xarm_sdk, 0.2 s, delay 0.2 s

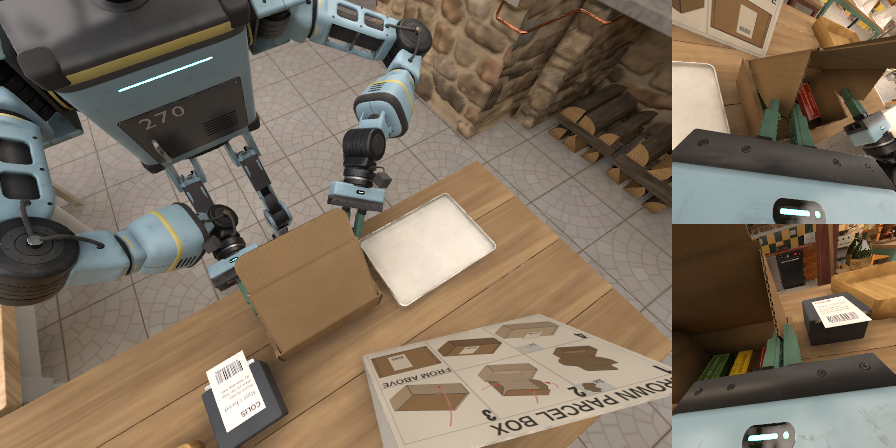R 532 -67 892, 99 -1 -12, -1 -100 2, 2. L 517 160 915, 63 -59 -51, -49 -81 33, 16. Camera 747 -5 1508, -42 24 -88, 53 85 -2
right.set_servo_cartesian([531.8, -67.4, 891.6, 169.7, -82.9, 9.5])
right.set_gripper_position(17)
left.set_servo_cartesian([516.8, 159.5, 915.0, 147.3, -52.6, -4.1])
left.set_gripper_position(124)

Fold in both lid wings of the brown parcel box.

right.set_servo_cartesian([529.9, -65.9, 887.4, 168.8, -81.0, 11.0])
right.set_gripper_position(2)
left.set_servo_cartesian([517.3, 157.6, 912.5, 148.0, -52.2, -5.3])
left.set_gripper_position(239)
